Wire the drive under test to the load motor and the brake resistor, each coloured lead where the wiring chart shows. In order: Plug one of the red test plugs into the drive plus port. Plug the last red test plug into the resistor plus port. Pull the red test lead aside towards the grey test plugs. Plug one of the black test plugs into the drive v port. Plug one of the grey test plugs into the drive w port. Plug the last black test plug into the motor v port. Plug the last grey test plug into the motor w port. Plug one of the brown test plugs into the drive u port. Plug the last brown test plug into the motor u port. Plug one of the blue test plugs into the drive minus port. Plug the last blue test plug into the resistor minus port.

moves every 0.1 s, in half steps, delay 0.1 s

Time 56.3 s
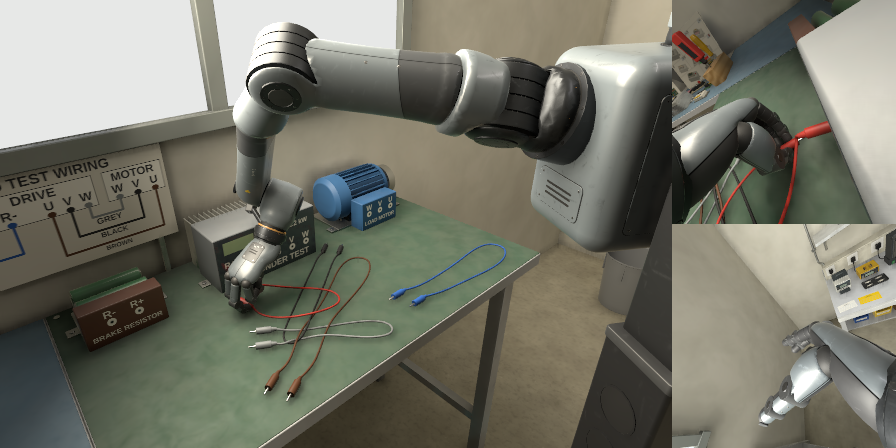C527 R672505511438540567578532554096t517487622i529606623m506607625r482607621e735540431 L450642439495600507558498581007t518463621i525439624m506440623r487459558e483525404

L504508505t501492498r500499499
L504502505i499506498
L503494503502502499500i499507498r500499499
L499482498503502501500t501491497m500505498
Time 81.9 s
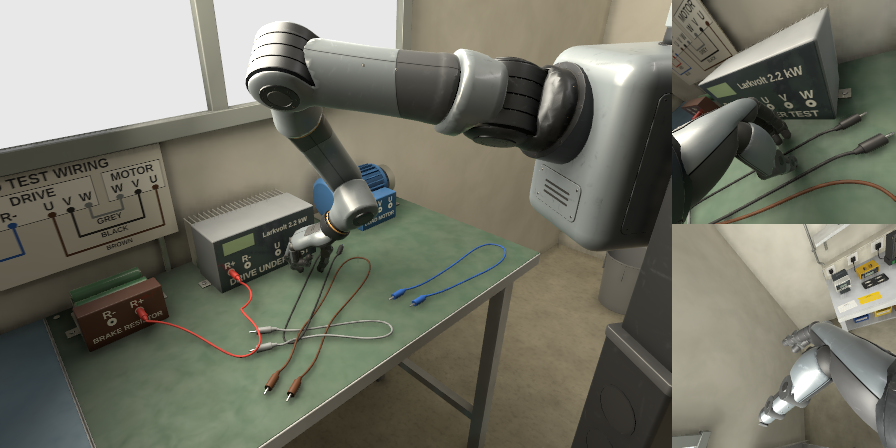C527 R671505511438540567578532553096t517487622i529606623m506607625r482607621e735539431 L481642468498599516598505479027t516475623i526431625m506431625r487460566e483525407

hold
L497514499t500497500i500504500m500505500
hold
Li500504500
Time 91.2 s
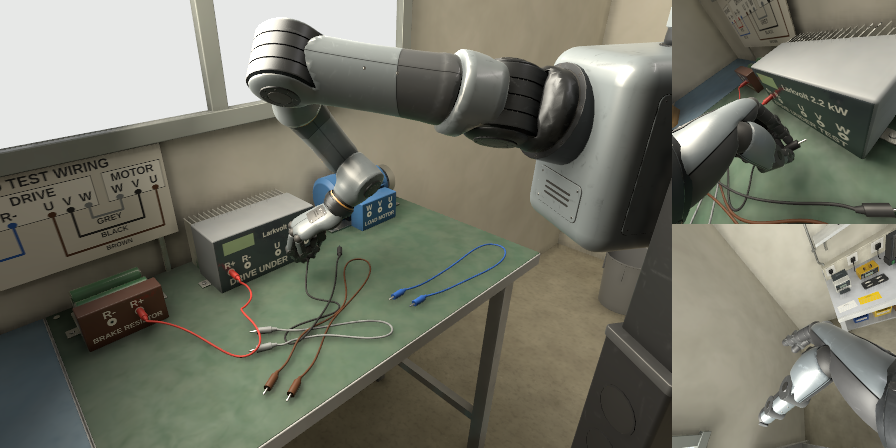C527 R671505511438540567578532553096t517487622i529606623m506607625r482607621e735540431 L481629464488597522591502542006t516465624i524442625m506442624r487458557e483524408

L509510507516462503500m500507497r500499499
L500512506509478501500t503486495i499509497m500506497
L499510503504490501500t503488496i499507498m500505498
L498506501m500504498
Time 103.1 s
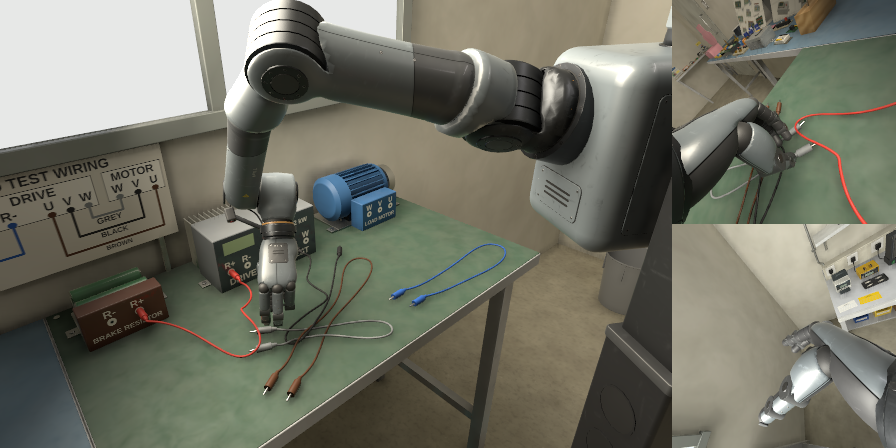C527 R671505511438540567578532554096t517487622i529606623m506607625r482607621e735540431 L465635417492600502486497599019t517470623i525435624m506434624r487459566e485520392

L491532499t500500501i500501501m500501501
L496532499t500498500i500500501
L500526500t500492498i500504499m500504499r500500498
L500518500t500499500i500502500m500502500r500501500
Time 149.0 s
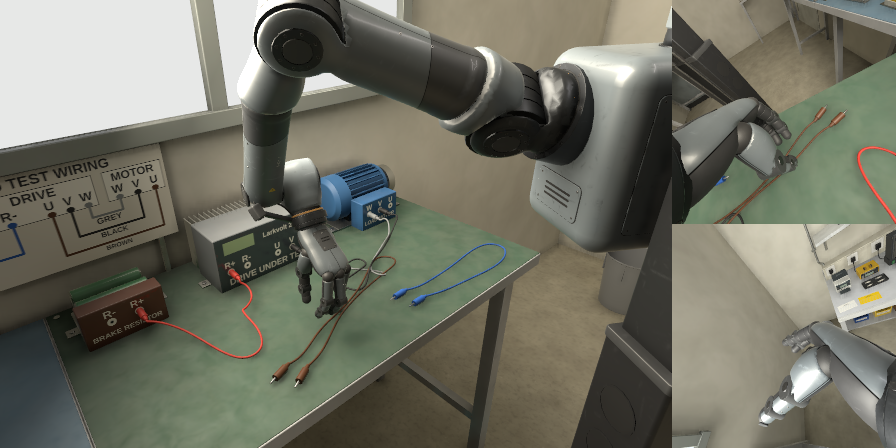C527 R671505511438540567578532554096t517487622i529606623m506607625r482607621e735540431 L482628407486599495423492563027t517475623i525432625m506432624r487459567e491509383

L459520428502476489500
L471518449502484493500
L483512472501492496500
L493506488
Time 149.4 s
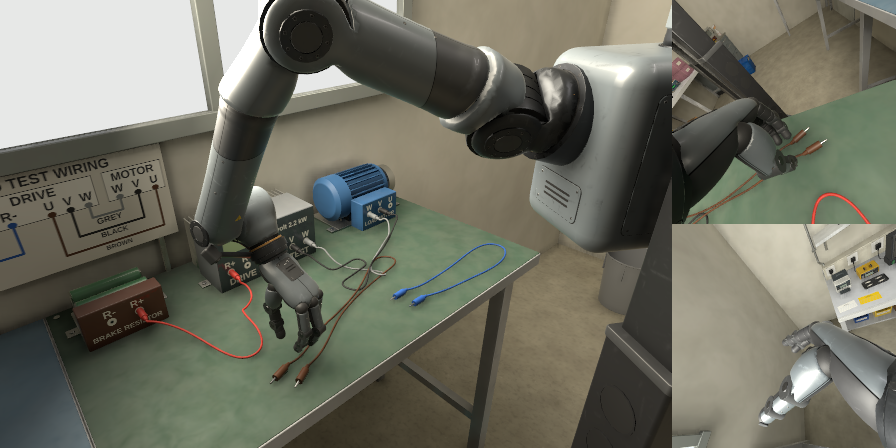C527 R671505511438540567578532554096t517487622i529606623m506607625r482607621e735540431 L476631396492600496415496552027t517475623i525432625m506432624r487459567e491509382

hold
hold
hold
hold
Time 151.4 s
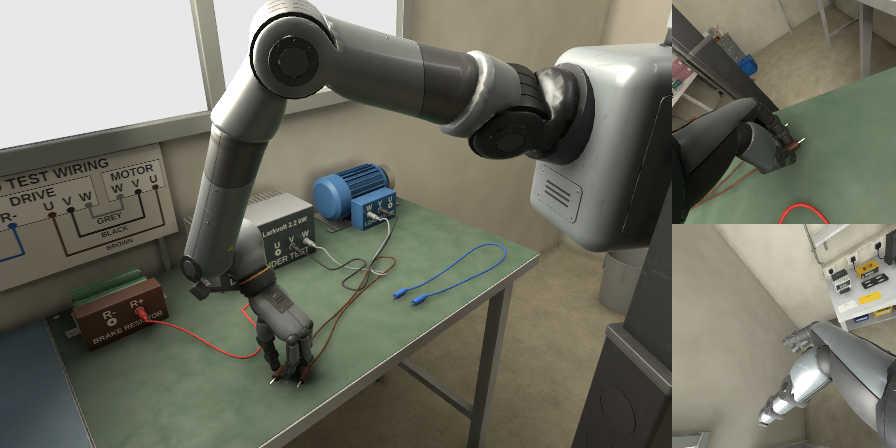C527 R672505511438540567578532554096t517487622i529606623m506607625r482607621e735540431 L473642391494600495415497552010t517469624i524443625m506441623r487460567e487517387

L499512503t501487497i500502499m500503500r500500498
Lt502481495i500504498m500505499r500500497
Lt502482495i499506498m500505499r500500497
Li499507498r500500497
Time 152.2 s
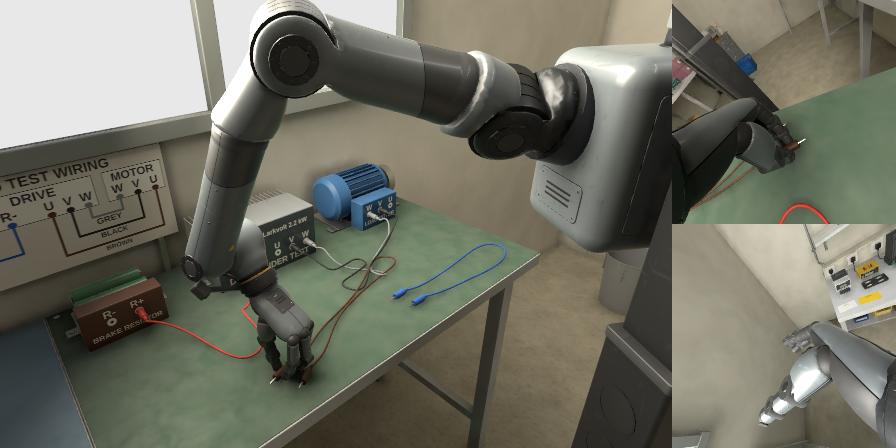C527 R671505511438540567578532554096t517487622i529606623m506607625r482607621e735540431 L473641391493600495415496552006t517465623i524442625m506442624r487460561e487516386

L505466513498514507500
L507454525496526512500t502490497i499506498m500504498r500499497
L511452547494544517500
L511456566490560521500r500499499
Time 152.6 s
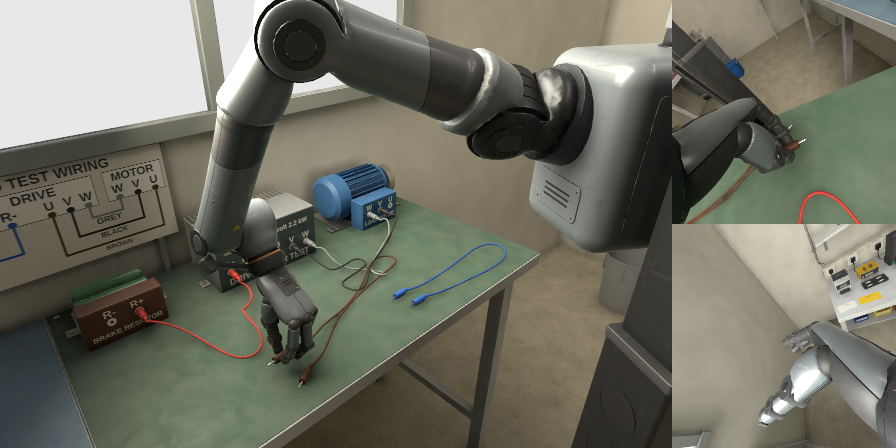C527 R671505511438540567578532554096t517487622i529606623m506607625r482607621e735540431 L474633397484599495427491568006t517465623i524442625m506442624r487459557e490510384

L510464586489572521500t502488496i499508497m500505497r500499499
L508472599488580519500t502486495r500498499
L509482607487588516500t502485495m500506497
L509490612488592513500i499508497
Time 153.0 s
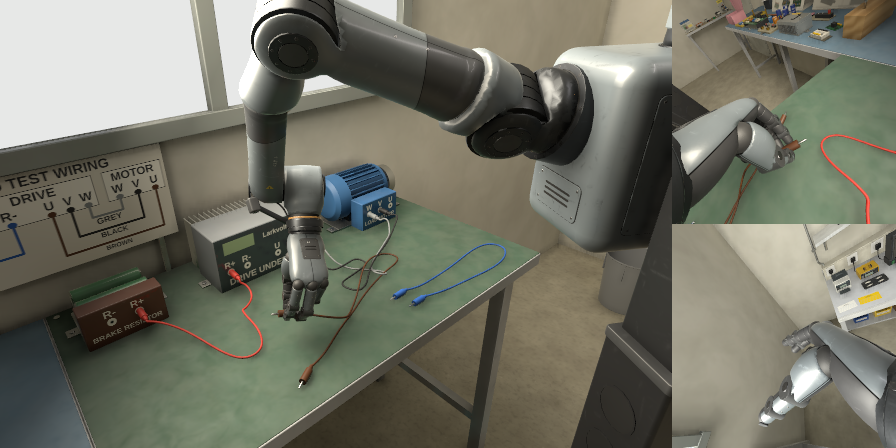C527 R671505511438540567578532553096t517487622i529606623m506607625r482607621e735540431 L476626417469595502478491597006t517465623i524442625m506443623r486457556e488513388

L506496615488592509500
L503502614489590506500
L499508609493586505500
L495514598497578503500
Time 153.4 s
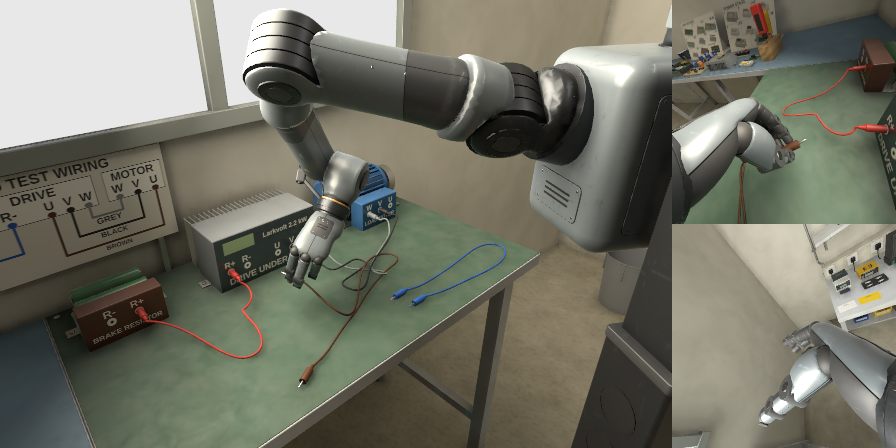C527 R671505511438540567578532553096t517487622i529606623m506607625r482607621e735540431 L477627445471594518549498587006t516465623i524442625m506443623r486457556e483523398

L492518582499566503500e494520525
L490520567501552502500e496514525
L491516546500534500500
L491512522500518500500
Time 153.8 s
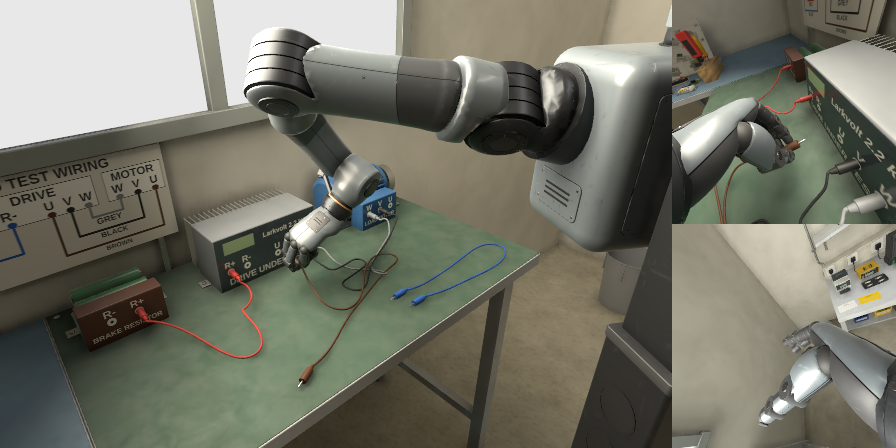C527 R671505511438540567578532554096t517487622i529606623m506607625r482607621e735540431 L475630457477594526574499567006t516465623i524442625m506443623r486457556e482526402

L495508508500508500500t503488496i499507497m500505498
L497504503500504500500t503491497m500503498
hold
Lt502490497i499506498
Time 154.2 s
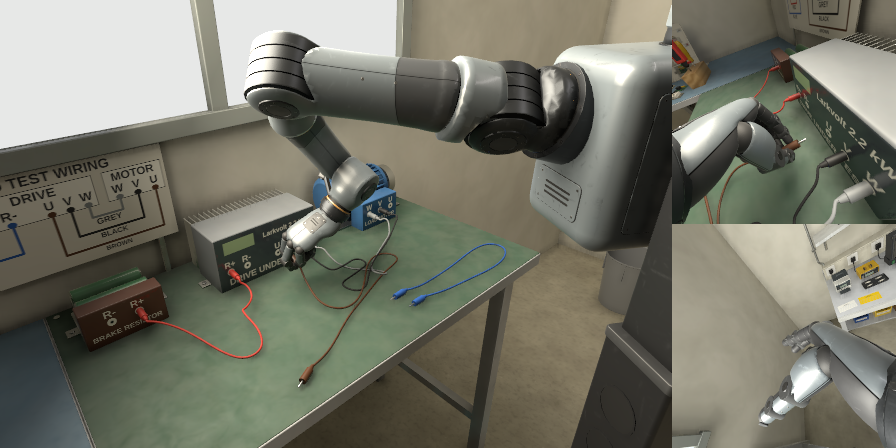C527 R671505511438540567578532554096t517487622i529606623m506607625r482607621e735540431 L474631459478594527577499564006t517466623i524443624m506443623r486457556e482527403

Lm500503499
hold
hold
L499502503499498496500
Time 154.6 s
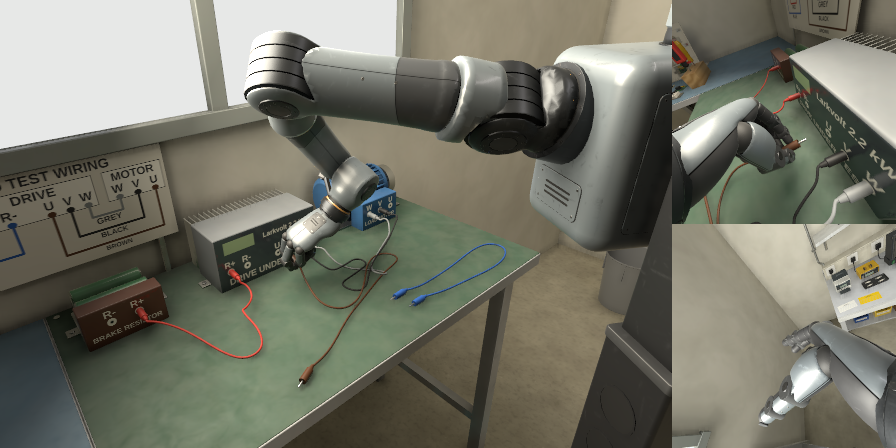C527 R671505511438540567578532554096t517487622i529606623m506607625r482607621e735540431 L474631459478594527577499564007t517466623i524442624m506443623r486457556e482527403

L496502506495498493500
L489504510490496489500
L486506514484494487500
L485508516482494485500
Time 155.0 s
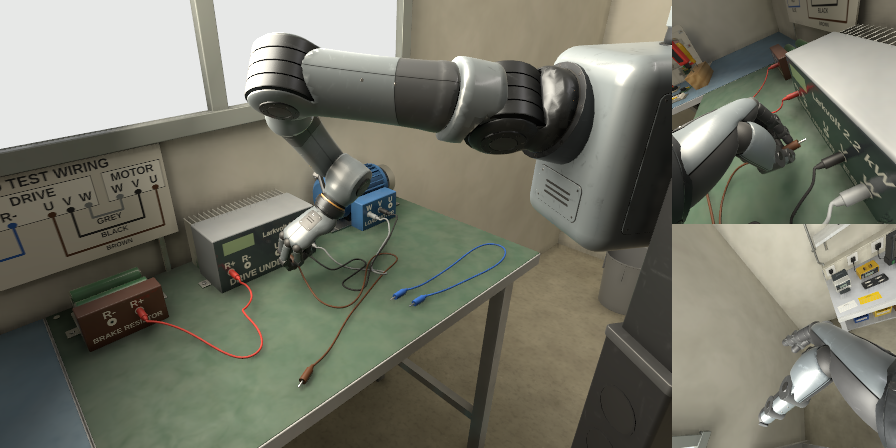C527 R671505511438540567578532554096t517487622i529606623m506607625r482607621e735540431 L473632460485597520575498566007t517466623i524442624m506443623r486457556e482528404

L483506517484494485500
L483504517489496487500
L485500516493498492500
L487500517494500496500
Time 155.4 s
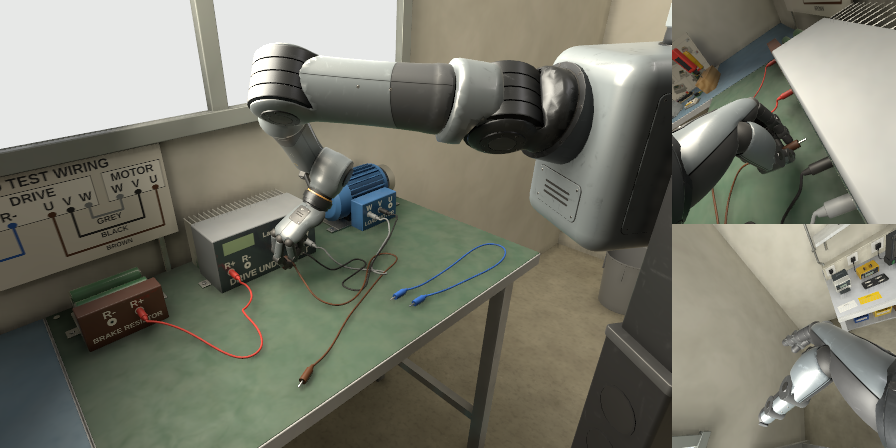C527 R671505511438540567578532554096t517487622i529606623m506607625r482607621e735540431 L469633464493599510572498569007t517465623i524442624m506443623r486457556e482531408

L487500516
L488500513
L490500512
L493498509
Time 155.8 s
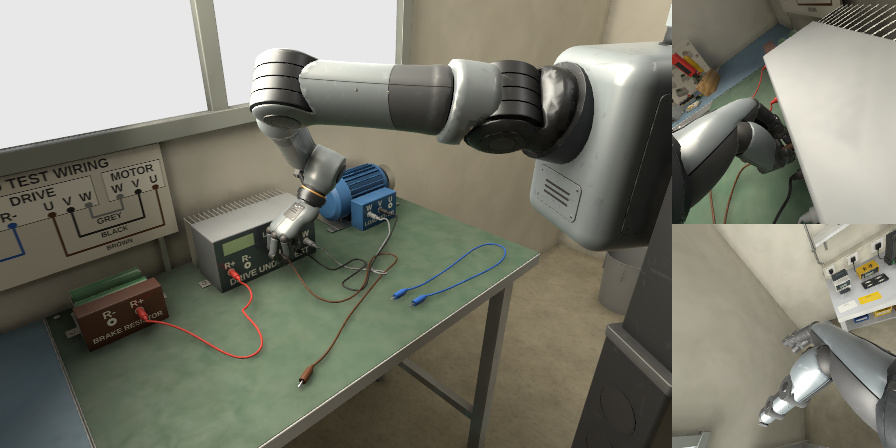C527 R671505511438540567578532554096t517487622i529606623m506607625r482607621e735540431 L467633466494599508572499569007t517465623i524442624m506443623r486457556e482533410

L493498509t503489497i499507498m500504498
Lt503487496i499508497m500505497
Lt503486496m500506497
Li499508497
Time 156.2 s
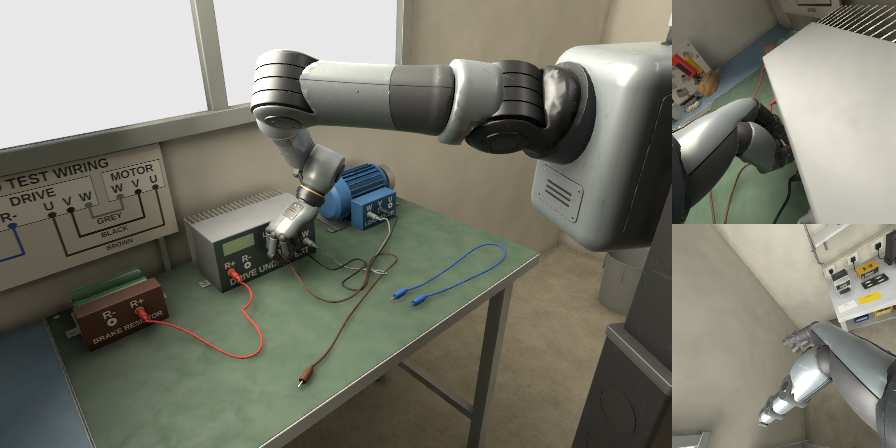C527 R671505511438540567578532554096t517487622i529606623m506607625r482607621e735540431 L467633467494599509572498569006t517465623i524443624m506443623r486457556e482533410

Lt503488497i499507498m500505499
Lt503487496i499508497m500505498
Lt504486496m500506498
L497500503t504483494i499510496m500507496
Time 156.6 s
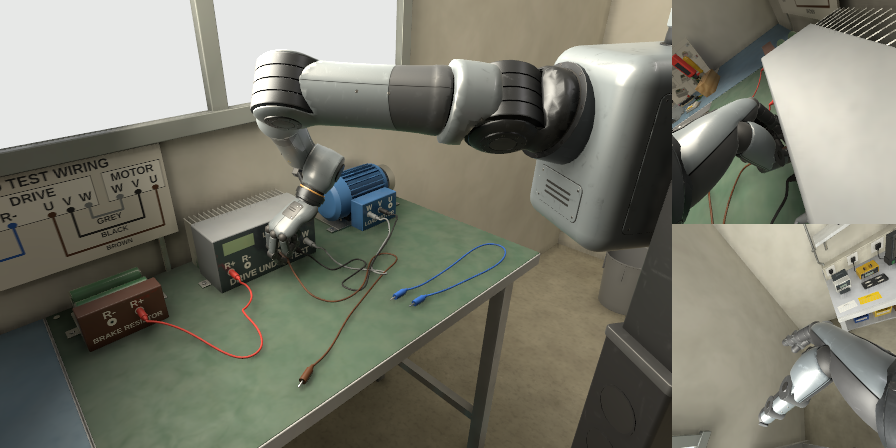C527 R672505511438540567578532554096t517487622i529606623m506607625r482607621e735540431 L467633467494599509572498569006t517465624i524443624m506443623r486457556e482533410

Lt504479492i499511495m500509496
L496500506
L493500509t504478492i499512496m500510496
L491500512
L490500512
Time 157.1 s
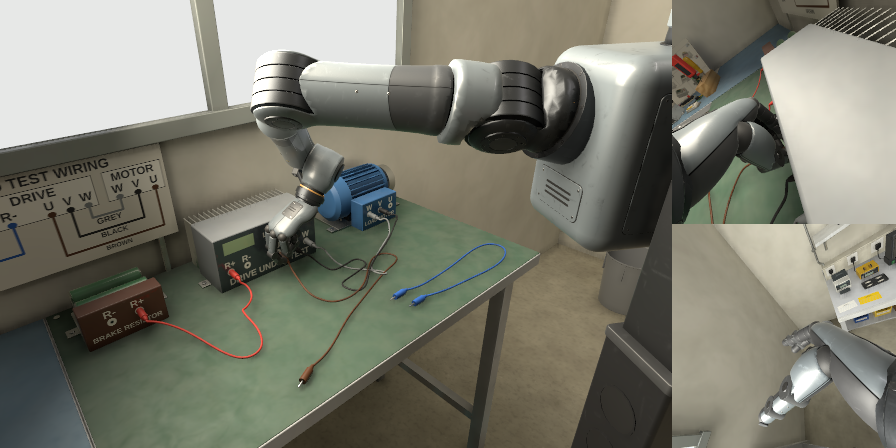C527 R672505511438540567578532554096t517487622i529606623m506607625r482607621e735540431 L466633467494599508572499569005t516464623i524443624m506443623r486457556e482533411

hold
L493502511
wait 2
L495502508t507471487i499516493m500514493
L496502506t506477491i499513495m500511495
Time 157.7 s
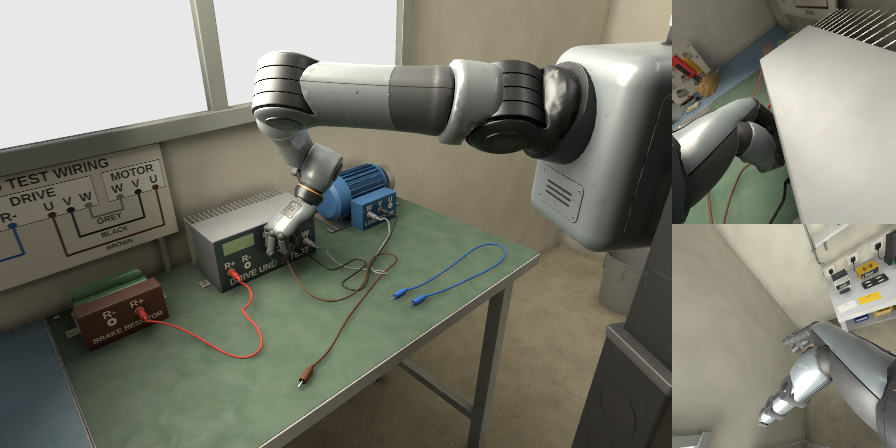C527 R672505511438540567578532554096t517487622i529606623m506607625r482607621e735540431 L466633468494599508572499569004t516464623i524443625m506443624r486457556e482533411

L497502503t502492498i500504499m500504499
L500502500t500501500i500499500m500499500
Lt500501500i500499500m500498500
L501502502t500502500i500498500m500498500
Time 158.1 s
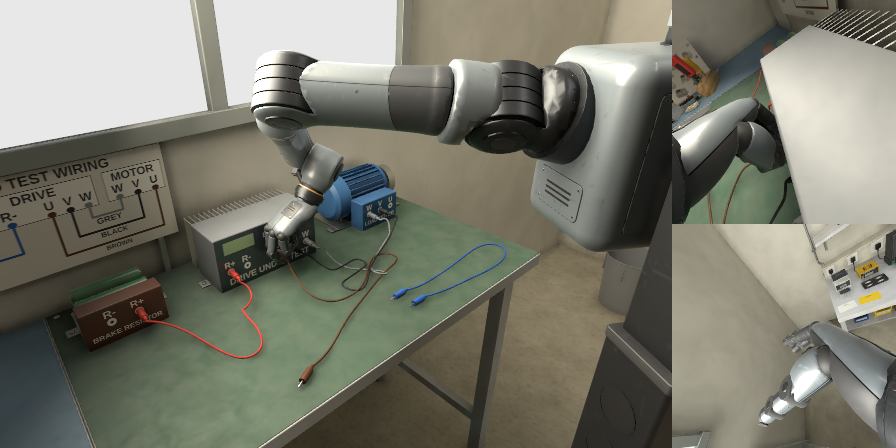C527 R671505511438540567578532554096t517487622i529606623m506607625r482607621e735540431 L466633467494599509573498569007t516466624i524442625m506442624r486457556e482533411

Lt500502500i500498500m500498500
L502502499500498500500t500506500i501494500m500494500r500501502
L503502497500492500500i501493499m500492500r500501505
L508502493501486502500t501504500i500495500r500501505
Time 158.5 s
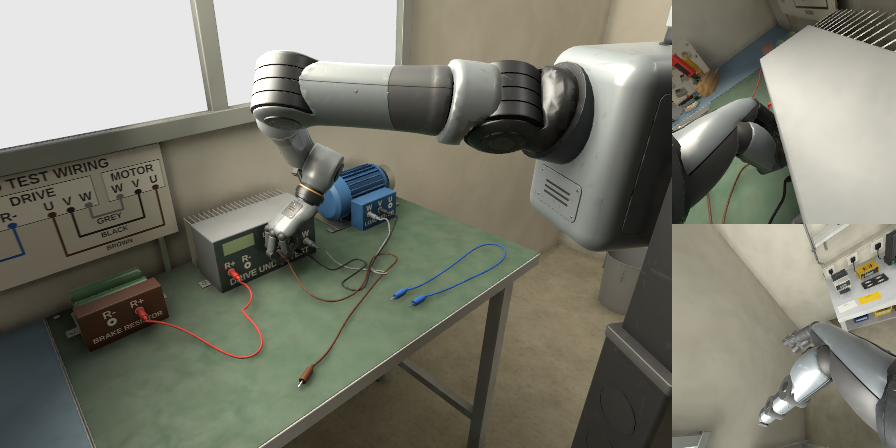C527 R671505511438540567578532553096t517487622i529606623m506607625r482607621e735540431 L466633468494599509572498570016t516470624i525438625m506437624r486457557e482533411

L513502489501478504500i500498500m500499501r500501505
L516502486501472504500t501495500i500502500m500502501r500502506
L514502486501474502500t500493500i499505500m500504500
L512502491503480501500i500505500m500505500
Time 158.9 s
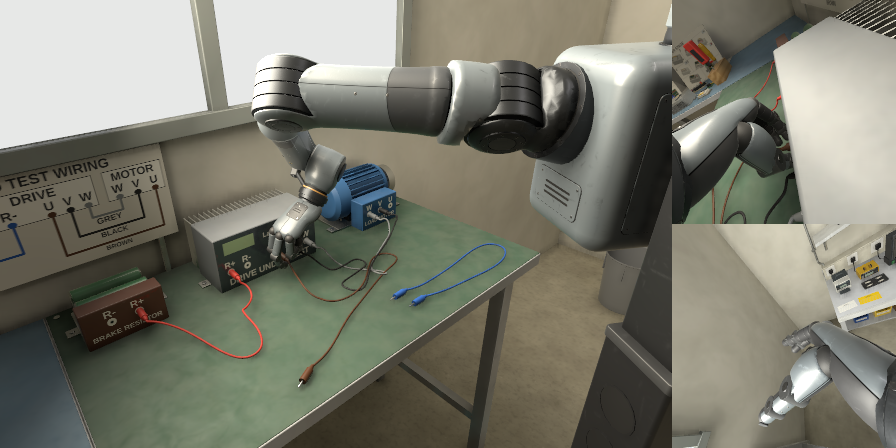C527 R671505511438540567578532553096t517487622i529606623m506607625r482607621e735540431 L469633465490599508557499582016t517468624i525436625m506435625r487460565e482535412

L507502495503488501500t500495500i500505500m500506500
Lt500495500i499506500m500505500
Lt500497500i499505500m500506500
Lt500500499i499506500m500506500
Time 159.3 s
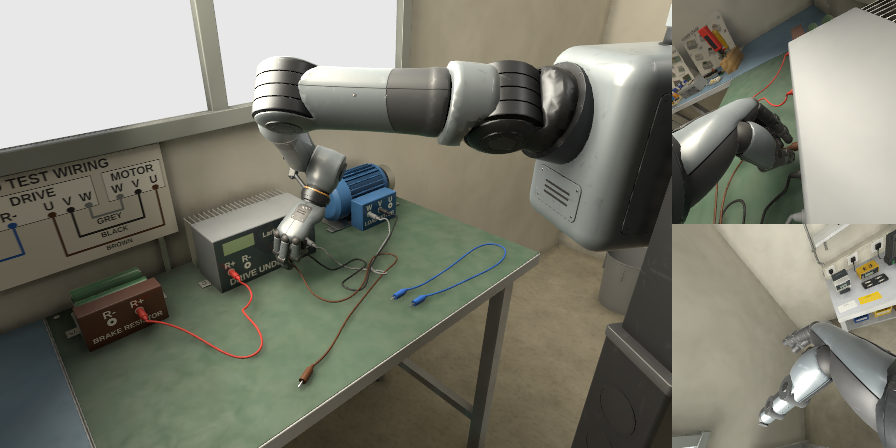C527 R671505511438540567578532554096t517487622i529606623m506607625r482607621e735540431 L470634464489599509553498585006t516464624i524443625m506440625r487460566e482535412

Lt500501499i499506499m500507499
Li499506500m500507499
Li500501500m500507499
L499498503m500507499
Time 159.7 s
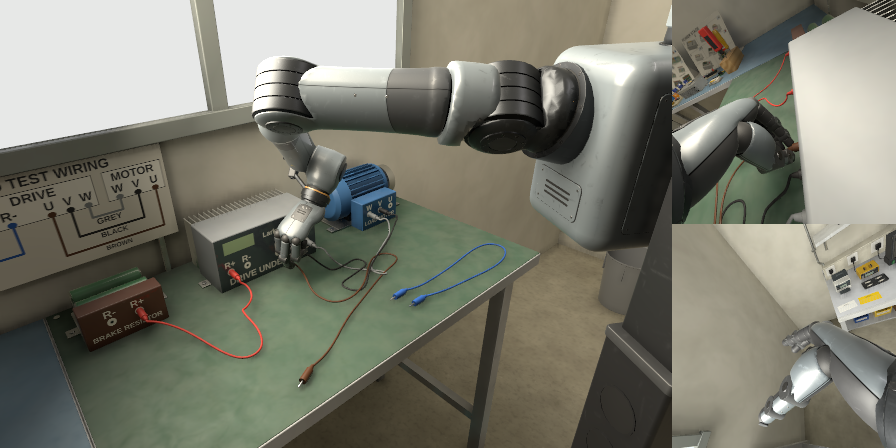C527 R671505511438540567578532554096t517487622i529606623m506607625r482607621e735540431 L470634464489599509553499585004t516467624i524447625m506446626r487460566e482535412

L496498506t501494499i500505499m500504498
L493500511t503481494i499512496m500509494r500500498
L491500516500500500500t504470487i499518492m500515490r500500497
L488498519t505467485i498520491m500516490
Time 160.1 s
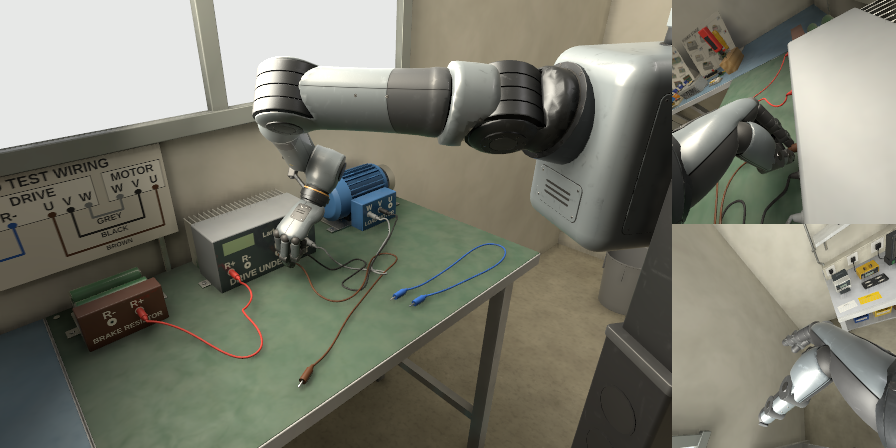C527 R671505511438540567578532554096t517487622i529606623m506607625r482607621e735540431 L470634465489599508553499585000t515464623i524447626m506449624r487460565e482536413

L485498523502500499500r500500497
L484500527504500499500r500500497
R498502505 L486502526507500495500i498523490m500515491
L490502525512502491500t507471486r500500497
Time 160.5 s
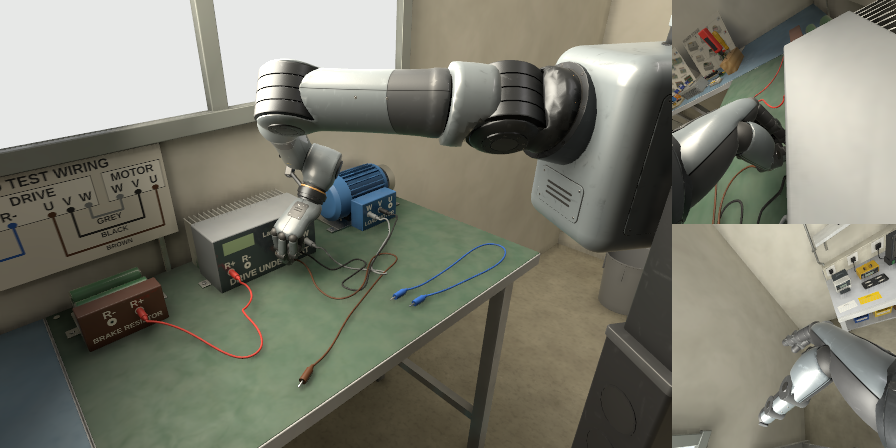C527 R672504510438540567578532554096t517487622i529606623m506607625r482607621e735540432 L468633466490599508552498585000t514460622i524445626m506450624r487460561e482536413

L488502526515502488500
L489502528515502488500
R495502510 L491502529m500516491r500499498
L492502531504502501500
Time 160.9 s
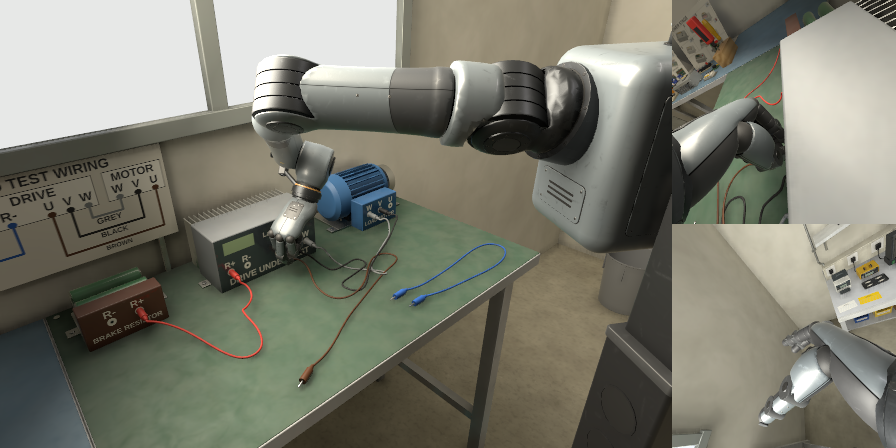C527 R672504510437539567578532554096t517487622i529606623m506607625r482607621e735540432 L468633466498599515551488585000t514460622i524445626m506450624r487460559e482534410

L493502532496504508500t507471486i498525489
L493502532492504514500r500499499
L493502532495502515500
L492502531498502511500r500499499
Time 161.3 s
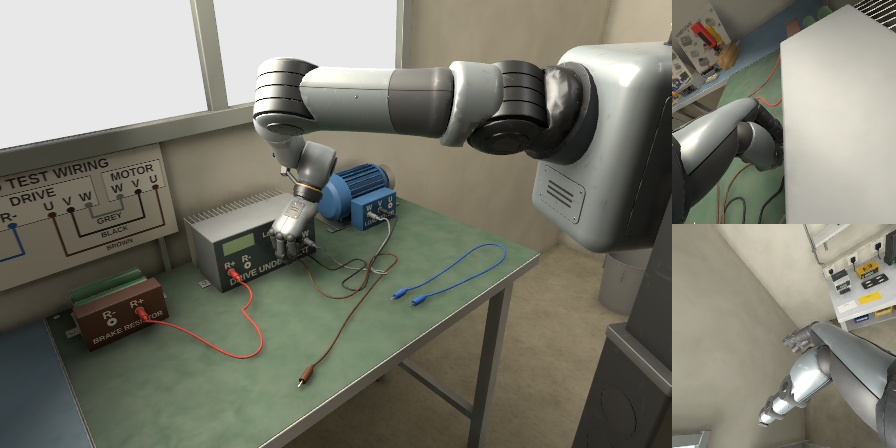C527 R672504510438539567578532554096t517487622i529606623m506607625r482607621e735540432 L468633467491599508552498586000t513459622i524444627m506450624r487458557e482537414

Lr500499499
hold
hold
L492502524
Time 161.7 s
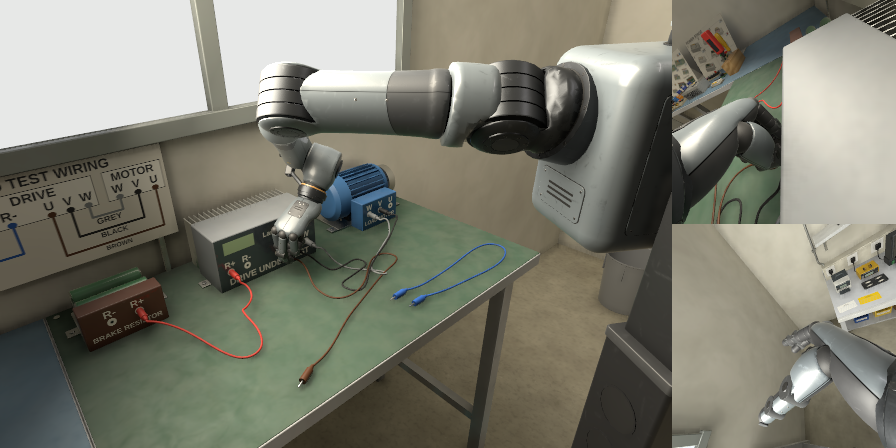C527 R672504510438539567578532554096t517487622i529606623m506607625r482607621e735540432 L468633467489599507552500586000t513459622i524443627m506450624r486457556e482537415

L496502518
L500502511
R495502508 L504502505
L505502502t506481492i499518493m500508495r500501502
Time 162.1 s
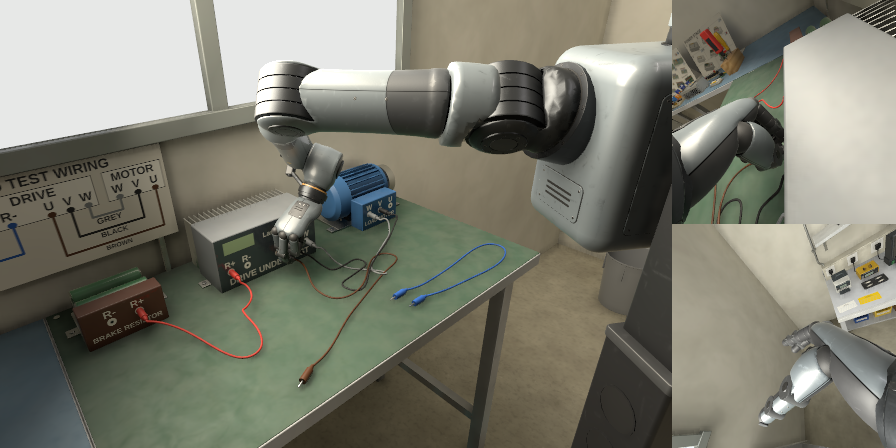C527 R672505511438540567578532554096t517487622i529606623m506607625r482607621e735540431 L469633466489599508552499585000t514459622i524444626m506450624r486457556e482536414

L505502502t504499499i500502498m500494499r500501505
L505502502t503512501i501491498m500484500r500502509
R499502503 L504500501t502515501m500484500r500501508
L502496499500500500500t501514502i501490498m500486501
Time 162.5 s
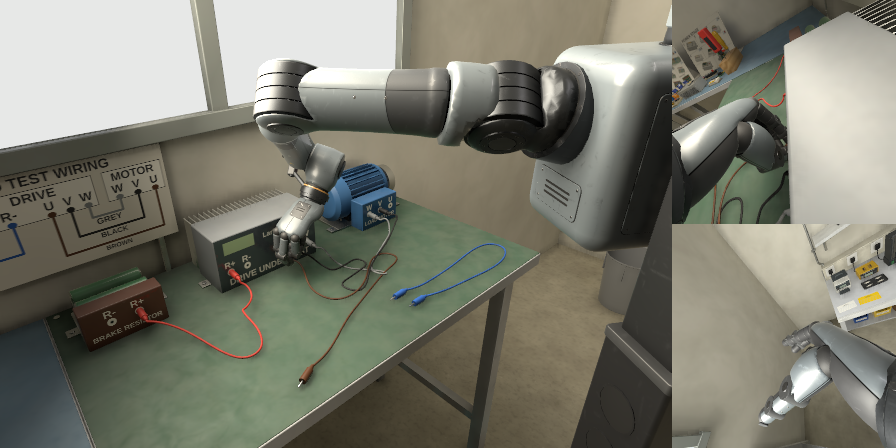C527 R671505511438540568578532553096t517487622i529606623m506607625r482607621e735540431 L470633467489599509553499585018t517470623i525436625m506435624r487459565e482536413

R498500501 L502490495t500506501i501494499m500494501r500500502
L505480490t500501500i500498500m500500501
R500498500 L507474485501496502500t500501500i500499501m500500501
L514472474503488503500m500500499
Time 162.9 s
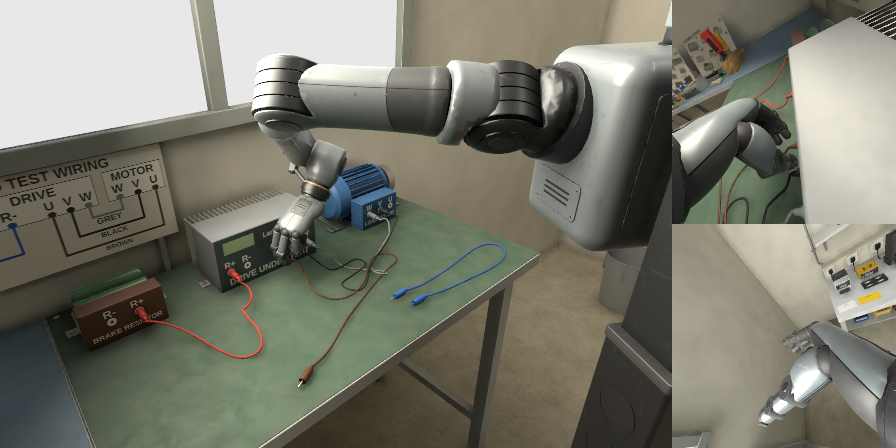C527 R671505511438540567578532553096t517487622i529606623m506607625r482607621e735539431 L471629464488599509551499586025t517474624i525432625m506432625r487459566e482533411

L520472461505480507500m500499499
L525478440508464510500
R501500497 L530484423510448511500
R503500497 L530490406512434510500
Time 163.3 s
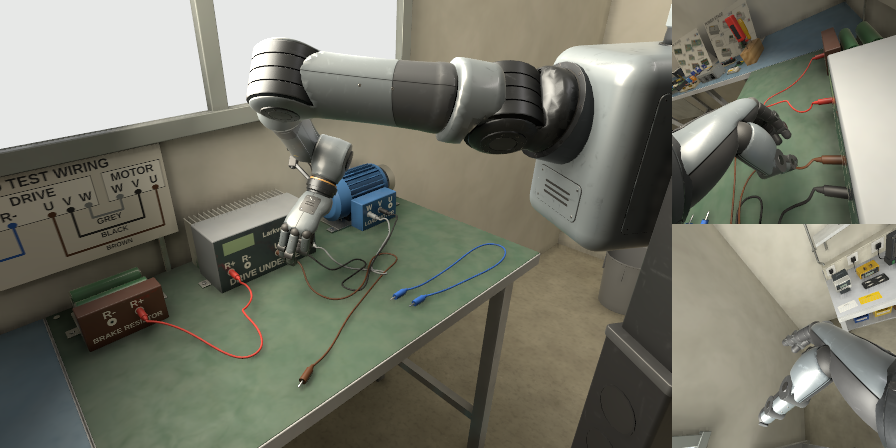C527 R671505511438540567578532554096t517487622i529606623m506607625r482607621e735539431 L476624450478597510523495597027t517474624i525431625m506431624r487459566e482527403

L528494396513424506500
L525500387511416500500
L521504382509412495500
L516506381509412490500e531444440
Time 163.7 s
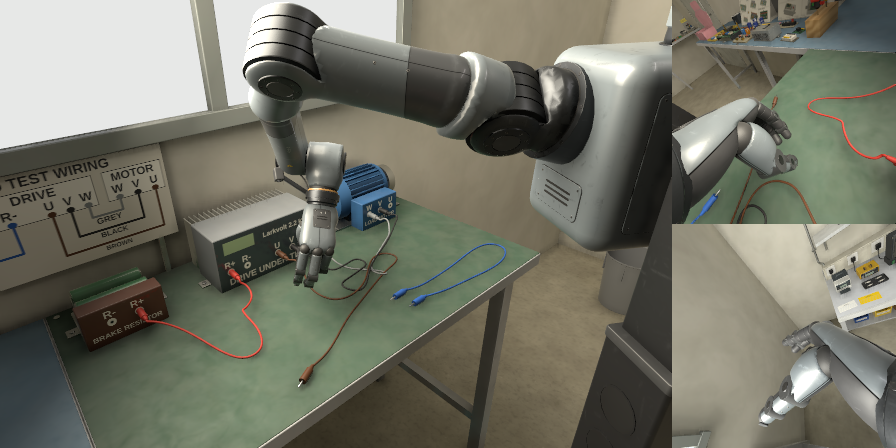C527 R671505511438540567578532554096t517487622i529606623m506607625r482607621e735540431 L480624426473596502463488592027t517474624i525431625m506431624r487459566e486516392

L515510384508414486500
L513514389506418483500
L507518397506424483500
L505524413506436483500
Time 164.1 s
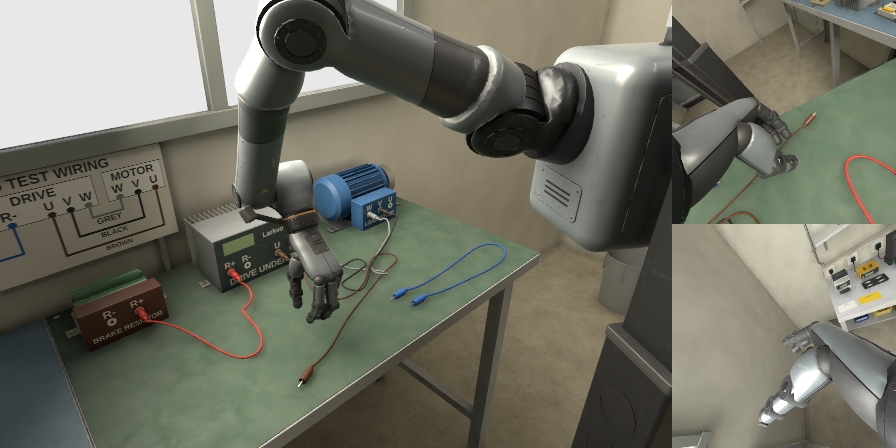C527 R671505511438540567578532554096t517487622i529606623m506607625r482607621e735540431 L483627405484598494421490561027t517474624i525431625m506431624r487459566e492507382

L502526429505450485500
L501522451504468488500
L500516472502484493500
L502508487501494497500
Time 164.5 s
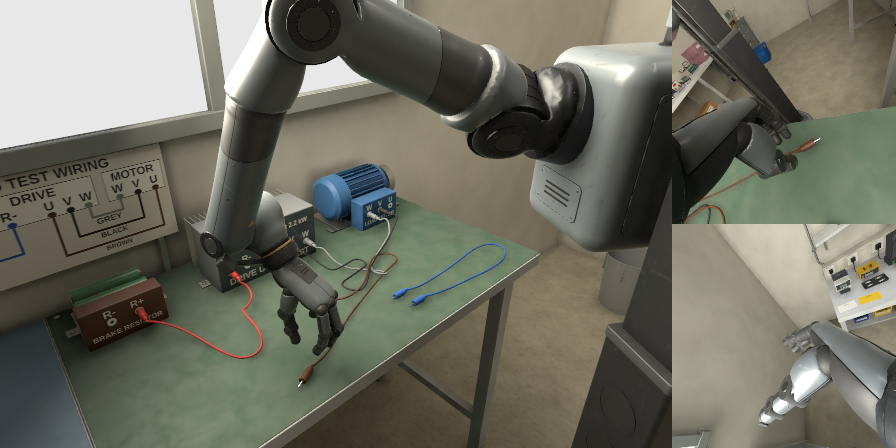C527 R671505511438540567578532554096t517487622i529606623m506607625r482607621e735540431 L484631394494600494407497537027t517474624i525431625m506431624r487459566e492507381

hold
L500500500500500500500
hold
hold
hold
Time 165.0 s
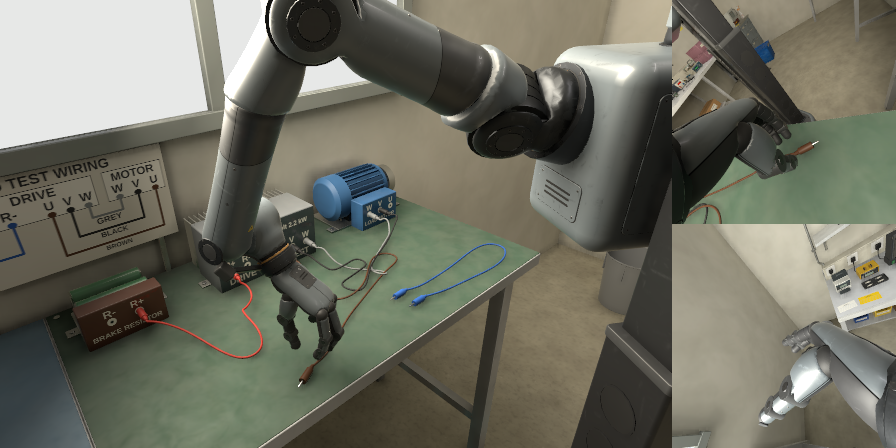C527 R671505511438540567578532554096t517487622i529606623m506607625r482607621e735540431 L484632393494600494407497537027t517474624i525431625m506431624r487459566e492507381

L501504497500502500500t500498500i500502500
R500500500 L502508493t500494499i500504499m500502500
L500516487500504500500t500499500i500502500
L501524485500506500500t500497499i500502499m500501500
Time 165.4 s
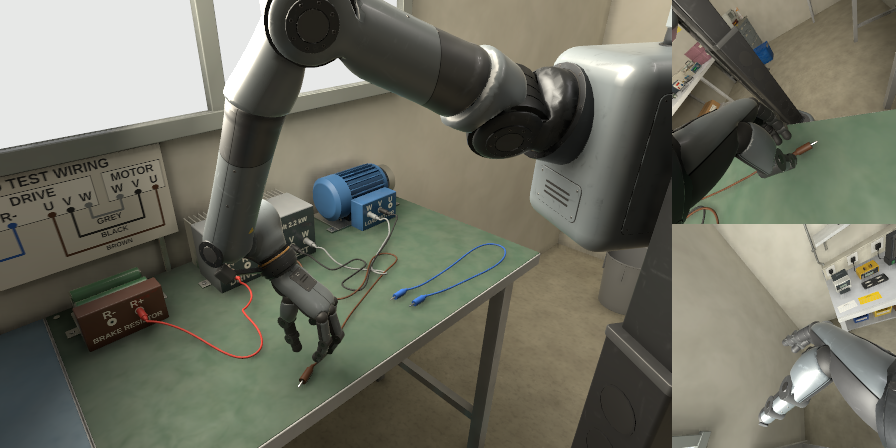C527 R671505511438540567578532554096t517487622i529606623m506607625r482607621e735540431 L484634391494600494408497539021t517471623i525434625m506433624r487459566e492508381

L500530487500506500500t500502500i500499500m500501500
L499532492500504500500t500499500i500502500m500502500
L499530496i500500501m500500501
L499528498t500494499i500503499m500502499r500500499
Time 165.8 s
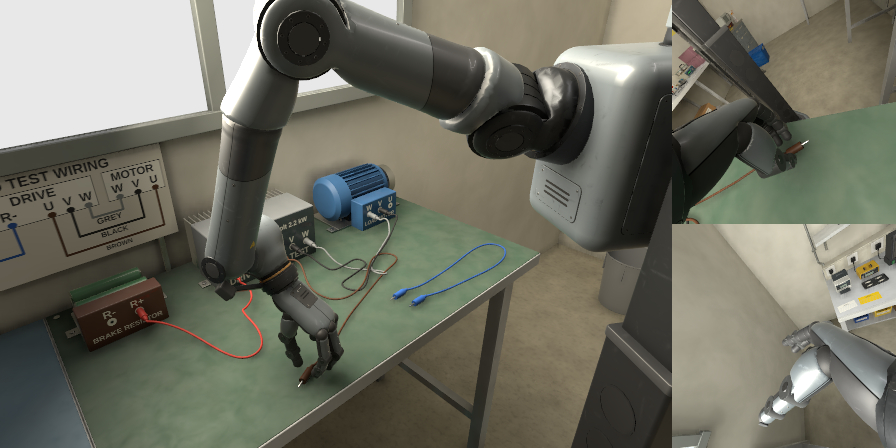C527 R671505511438540567578532554096t517487622i529606623m506607625r482607621e735540431 L484640390494600494409497541020t517471623i525435625m506434624r487459566e489512384

L500520500t500501500i500501500m500501500r500500501
L500512500t500496499i500503499m500502500r500500499
L496512501t501493498i500504499m500503500r500500497
Lt501487496i500506498m500505499r500500497
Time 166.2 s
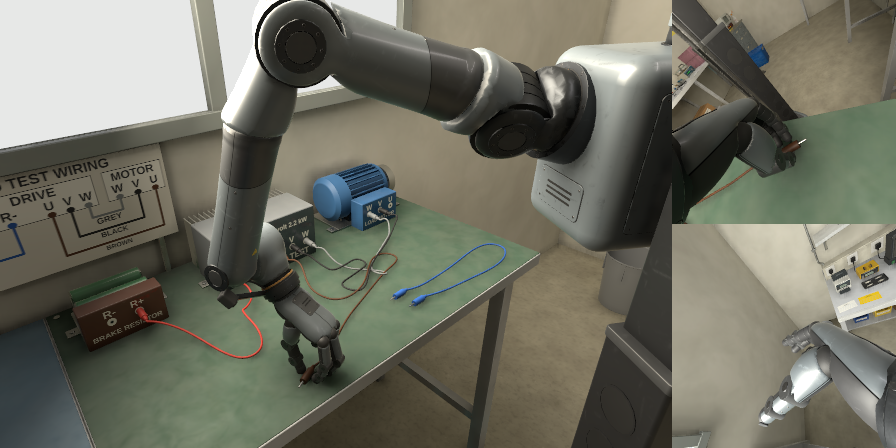C527 R672505511438540567578532554096t517487622i529606623m506607625r482607621e735540431 L485642389495600494409498541010t518465622i525438623m506438622r487459564e488514385

Lr500500497
Lr500500497
L495506504t501494498
L495502504i500506499r500500497
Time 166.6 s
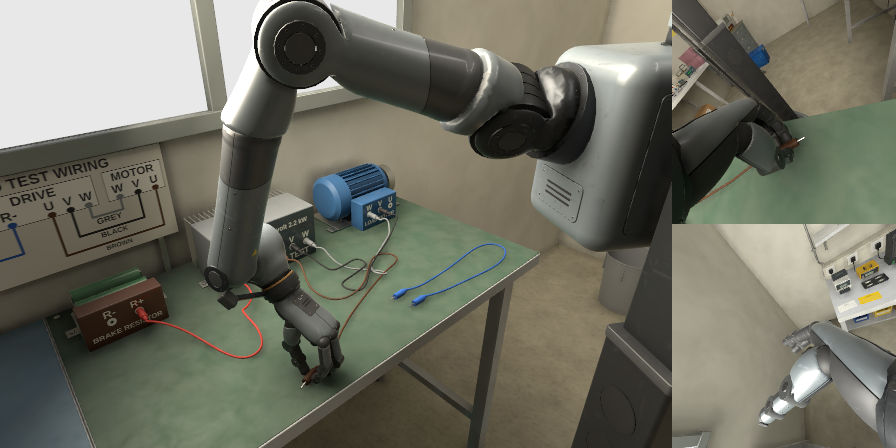C527 R672505511438540567578532554096t517487622i529606623m506607625r482607621e735540431 L484642389495600494409498541007t517463621i525439623m506439622r487459561e488514385

L497492503501502502500t501493498m500503500
L501480508r500499497
L511466519499506504500t501494499
L521458533499514509500t501496499i500504499r500499498
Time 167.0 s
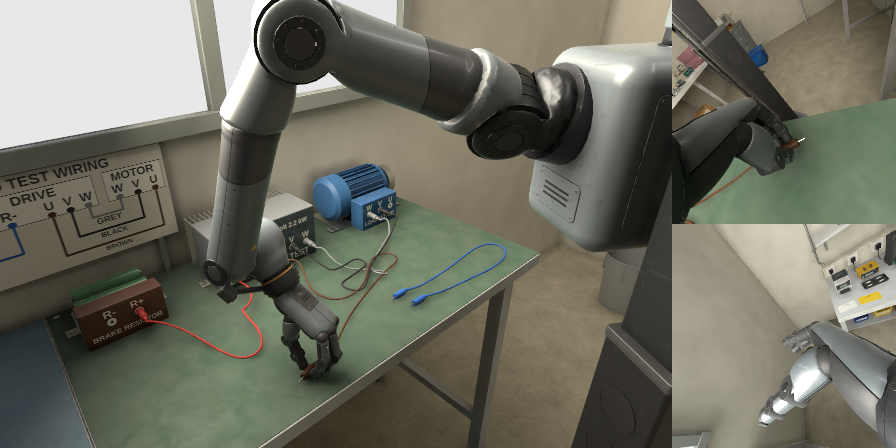C527 R671505511438540567578532553096t517487622i529606623m506607625r482607621e735540431 L485638392493600494410496543007t517463622i525440624m506440623r487459558e490511383

L533458554500524511500r500499498
L542464574500532511500t501495499r500499499e507492495
L550472590497540510500e493510505
L556476601497548510500t501493498i500505499
